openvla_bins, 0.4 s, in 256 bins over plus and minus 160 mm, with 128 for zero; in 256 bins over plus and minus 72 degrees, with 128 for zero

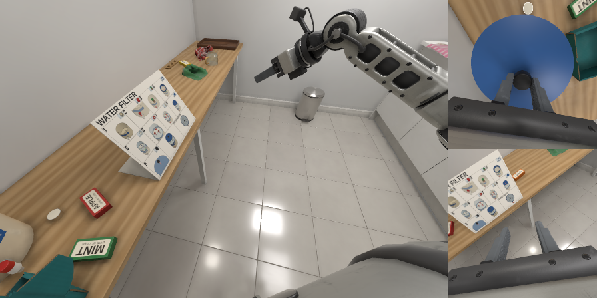R 122 -222 502, -55 6 83, 69 -53 50, 47. L -686 113 272, 0 69 73, 67 54 -51, 32. Base. Camera 576, 0 -69 -73

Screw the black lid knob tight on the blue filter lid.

128 128 128 128 128 128 108 128 131 131 127 146 148 0 128 128 128
